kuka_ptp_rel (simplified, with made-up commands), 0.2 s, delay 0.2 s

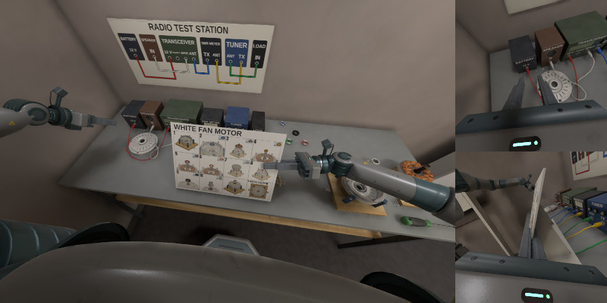R joints 49 59 -80 113 -23 39 -74, 445 -89 162, -9 99 -14, 87 0 -50, 3. L joints 93 95 -108 101 -93 33 0, 566 642 169, 66 -8 -75, -13 -99 0, 37. Torso joints 746. Base. Camera 126 13 662, 58 9 -81, 15 -99 0

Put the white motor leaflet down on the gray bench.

R: PTP_REL {A1 0.37, A2 0.28, A3 0.34, A4 0.37, A5 0.14, A6 0.12, A7 0.42}
R: GRIP(0.2)
L: PTP_REL {A1 0.00, A2 -0.03, A3 -0.01, A4 -0.05, A5 0.04, A6 -0.01, A7 -0.03}
